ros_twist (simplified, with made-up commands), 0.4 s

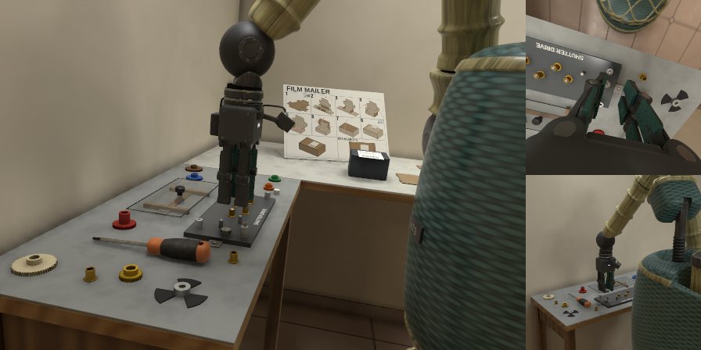R 493 -42 96, 0 -1 -100, 11 99 -1, 30. Base. Camera 405 589 293, 7 -97 -25, -99 -9 9

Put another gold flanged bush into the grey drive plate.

twist: {linear: {x: -0.028, y: 0.148, z: -0.024}, angular: {x: -0.01, y: 0.00, z: 0.17}}
gripper: {position: 0.030}
cmd_vel: {linear: {x: 0.000, y: 0.000}, angular: {z: 0.000}}
